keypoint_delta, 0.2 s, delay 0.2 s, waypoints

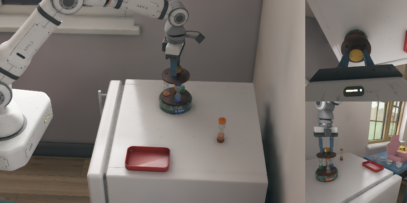R 66 1015 1526, 0 100 0, -25 0 -97, 41. Camera 1174, -1 60 80, 100 2 0

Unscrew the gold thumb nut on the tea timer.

R500500500478500512522500488
